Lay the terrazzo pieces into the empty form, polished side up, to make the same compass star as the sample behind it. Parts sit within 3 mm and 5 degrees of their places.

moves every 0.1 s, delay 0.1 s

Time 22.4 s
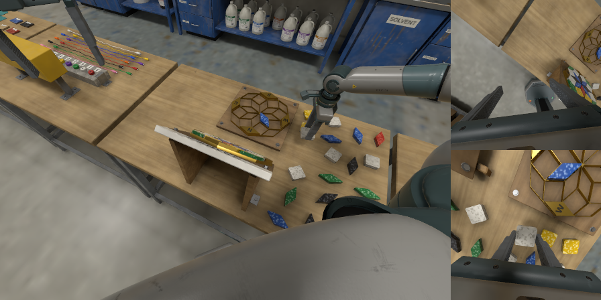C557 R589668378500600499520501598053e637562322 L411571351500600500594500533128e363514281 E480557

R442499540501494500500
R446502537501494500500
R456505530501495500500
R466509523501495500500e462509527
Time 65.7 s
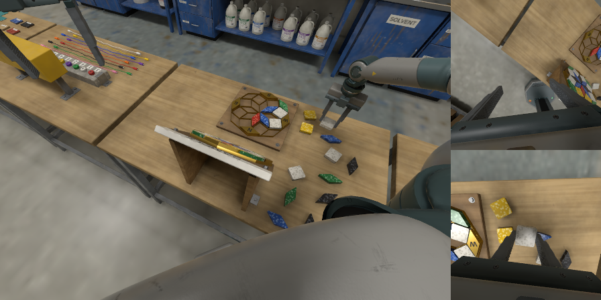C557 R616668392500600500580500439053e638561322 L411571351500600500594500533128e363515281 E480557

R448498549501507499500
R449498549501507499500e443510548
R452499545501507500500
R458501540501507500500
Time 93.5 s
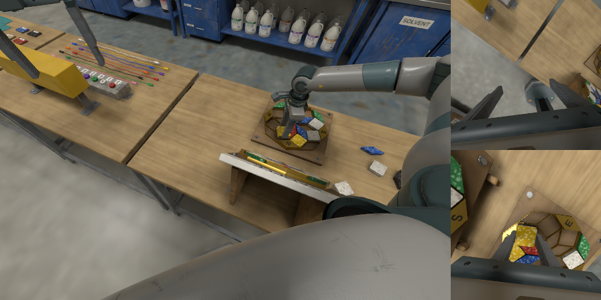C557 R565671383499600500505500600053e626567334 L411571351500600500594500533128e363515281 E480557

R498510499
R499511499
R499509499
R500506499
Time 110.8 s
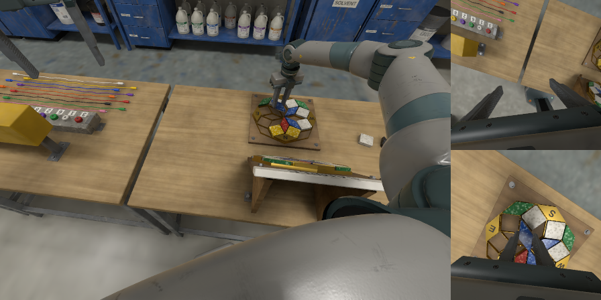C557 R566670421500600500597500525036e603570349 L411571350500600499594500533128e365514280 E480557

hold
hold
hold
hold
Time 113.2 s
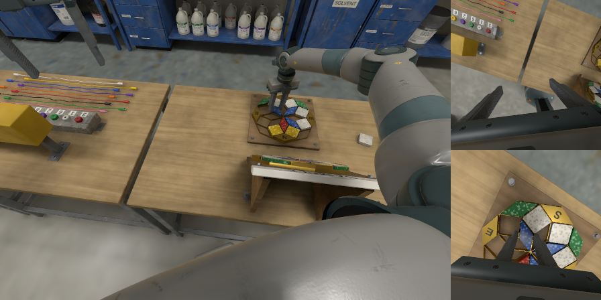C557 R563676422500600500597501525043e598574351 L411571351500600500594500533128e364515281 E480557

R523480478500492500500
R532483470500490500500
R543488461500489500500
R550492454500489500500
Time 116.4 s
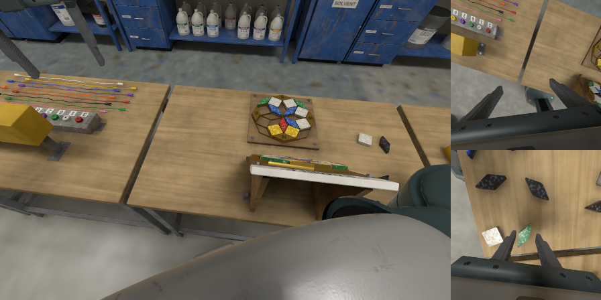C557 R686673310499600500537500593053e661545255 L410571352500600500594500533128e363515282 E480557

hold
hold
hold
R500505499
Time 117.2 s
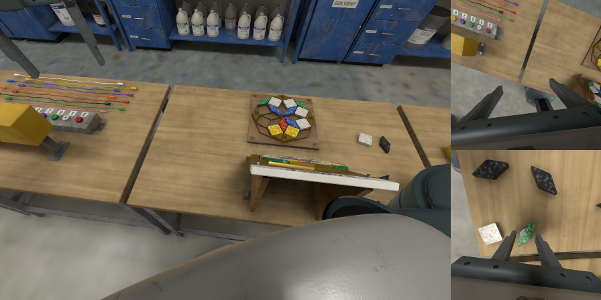C557 R689679309500600500534500594053e661548258 L410571352500600500594500533128e363515282 E480557

R499507499
hold
R500501499
hold
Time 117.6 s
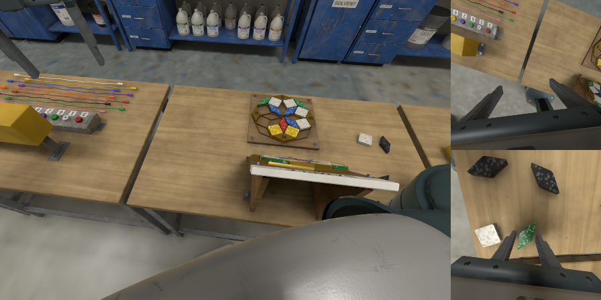C557 R688682309500600500534500594053e661550260 L410571352500600500594500533128e363515282 E480557

R500500499500499500460
R499499499500499500460
R499499498500500500460
R499499498500500500490
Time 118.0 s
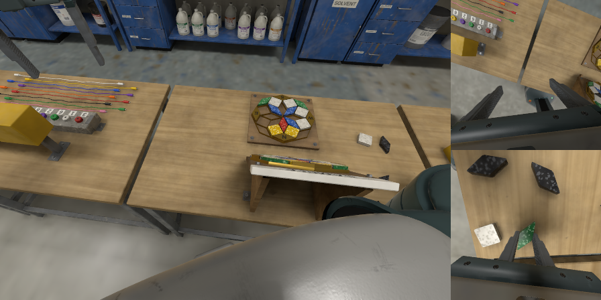C557 R688682309500600500534500594036e661550260 L410571352500600500594500533128e363515282 E480557

R499497498500500500490
R499490499500500500490
R499482500
R494473503
R487467507500501500500e500484489
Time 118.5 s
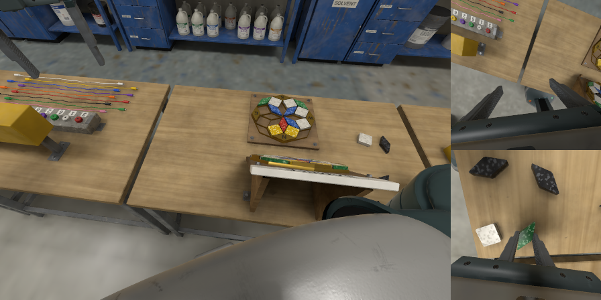C557 R688680309500600500534500594036e661549259 L410571352500600500594500533128e363515282 E480557

R475469516e499483492
R465473523500502500500e499486500
R454481531500502500500e499490513
R446487537500503501500e499496521
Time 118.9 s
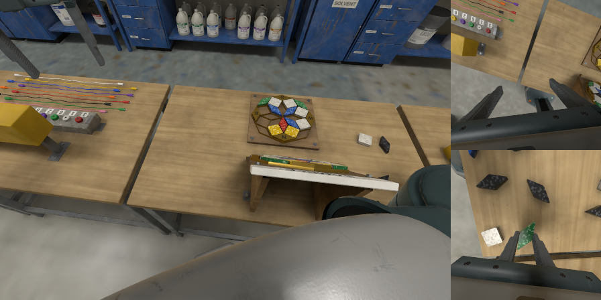C557 R684672312500600500535500594036e661544256 L410571352500600500594500533128e363515282 E480557

R440493540e499501526
R438496541500502501500
R437497541501502500500
R436498540501502500500
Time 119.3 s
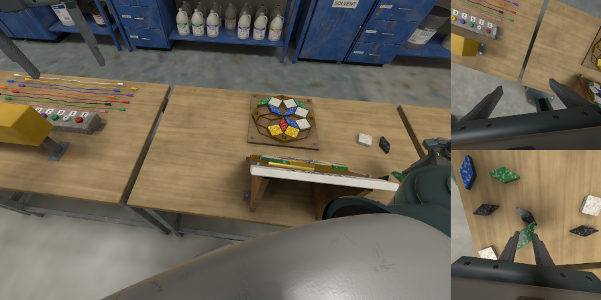C557 R666669325500600500537500593036e660544263 L410572352500600500594500533128e363515282 E480557

R436498539501502500500
R435498539500502501500e493516541
R435498538500502501500e492518541
R435498538500502501500
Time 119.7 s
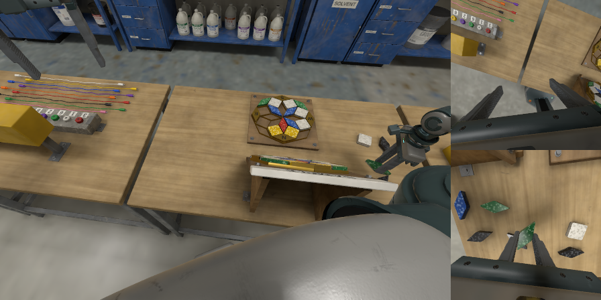C557 R646669338500600500539500592036e659546274 L410572352500600500594500533128e363515282 E480557

R435498537501502500500
R434498536501502500500
R433498536500502500500
R433498536500502500500
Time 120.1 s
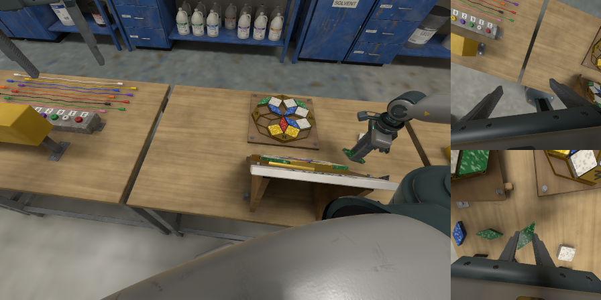C557 R626668351500600500542500591036e656551287 L411571352500600500594500533128e363515281 E480557

R433498535500502500500
R433498534500502500500
R433498533501503500500e469517554
R433498533
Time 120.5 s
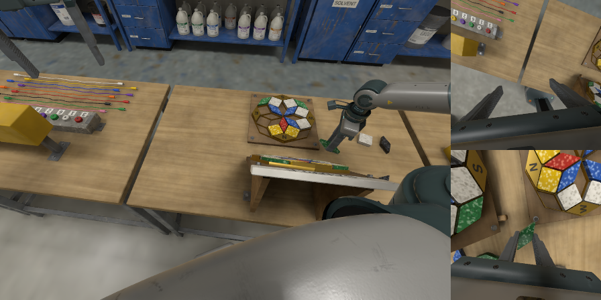C557 R605668362500600500544500590036e650557303 L411571352500600500594500533128e363515281 E480557

R433498533501502500500
R432498532500502500500
R431498532500502500500
R431498531500502500500
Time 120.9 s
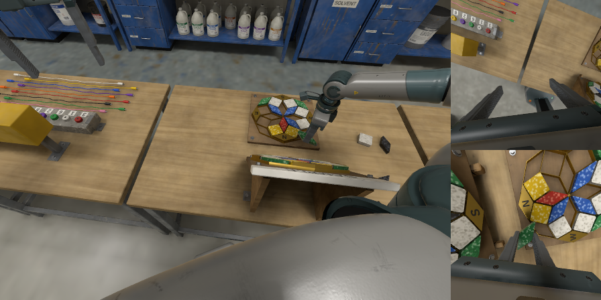C557 R585668373500600500546500589036e639562320 L411571351500600500594500533128e363515281 E480557

R431498530501502500500
R432498529501502500500e448511545
R437500526501502501500e448510541
R444502523501502500500
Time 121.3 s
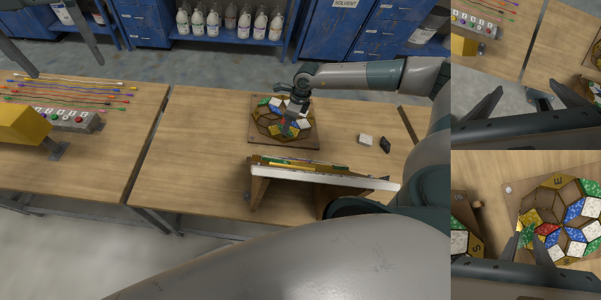C557 R563668383500600500548500588036e625567334 L411571351500600500594500533128e364515281 E480557

R455505517501502500500
R466507512501502500500
R480506507
R490503503
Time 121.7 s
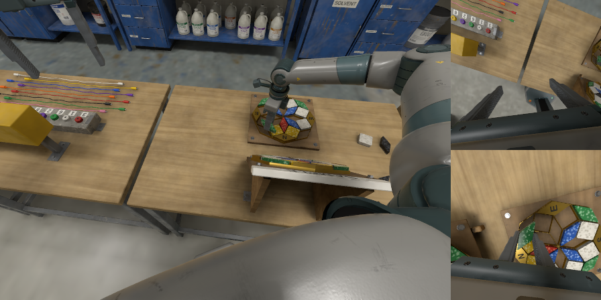C557 R548670390500600500550500587036e612570344 L411571351500600500594500533128e364515281 E480557

hold
hold
hold
hold
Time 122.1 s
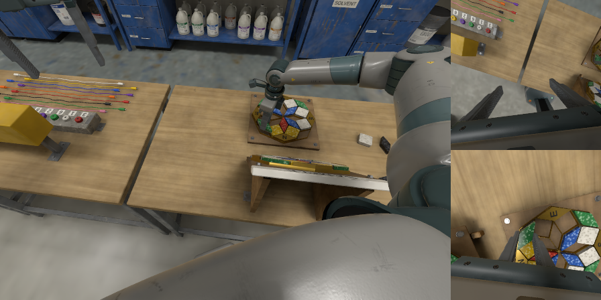C557 R545671391500600501551500586036e610571345 L411571351500600500594500533128e364515281 E480557

R500506499
R500512499
R500517498
R500516499
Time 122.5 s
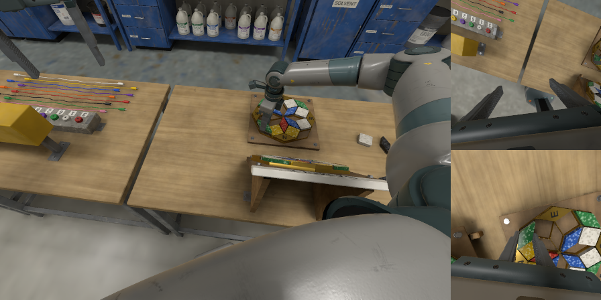C557 R546673391500600500551500586036e610571345 L411571351500600500594500533128e364515281 E480557

R499512499
R499508499500501500510
R500504498500501500507
hold
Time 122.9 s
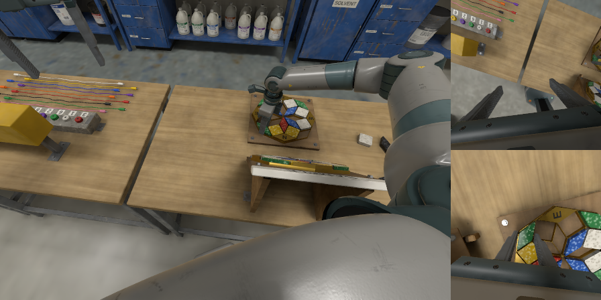C557 R545678391500600500551500586046e608574345 L411571351500600500594500533128e364515281 E480557

R500499499500500500500
R500497499
R500491499
R501483498
R507478497500502500500
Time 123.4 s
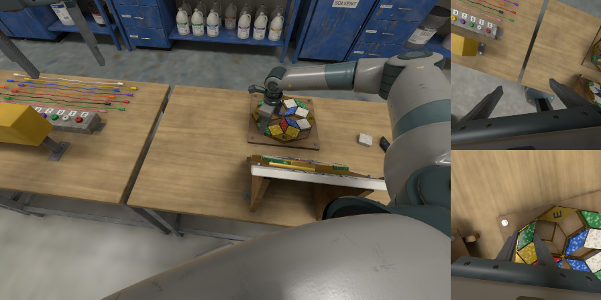C557 R546677391500600500551500586043e608574345 L411571351500600500594500533128e364515281 E480557

R515476495500503500510
R528479492500505500500
R542483489500507500500
R556489484500508500500
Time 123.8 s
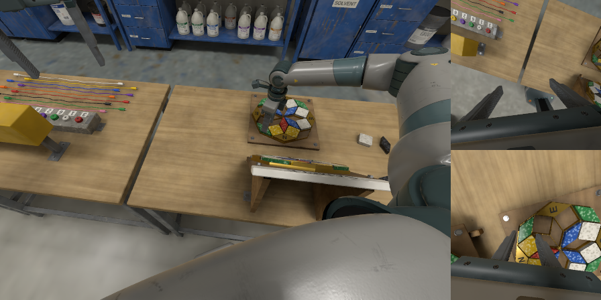C557 R549671390500600500553500585053e613570343 L411571351500600500594500533128e364515281 E480557

R566493480500508500500
R571496475500508500500
R572497472500508500500e545486459
R571498468500508500500e543485457
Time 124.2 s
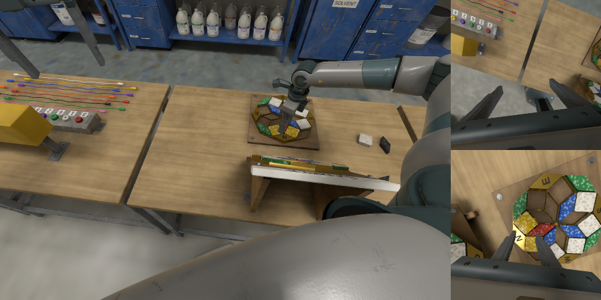C557 R568668385500600501560500580053e627567332 L411571351500600500594500533128e364515281 E480557

R569499465499508500500
R567499461499508500500
R565499458499508500500
R563499454500508500500
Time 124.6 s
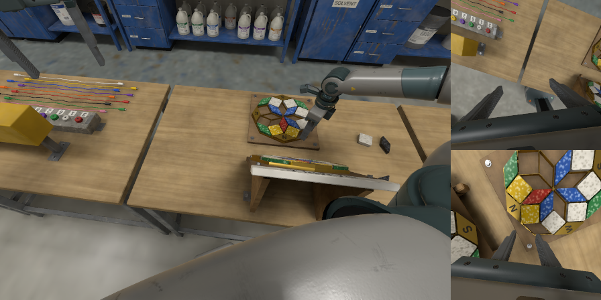C557 R590668375499600500567500574053e641562318 L411571351500600500594500533128e363515281 E480557

R561499451500508500500
R558499447500508500500
R555499444500508500500
R552499441500508499500
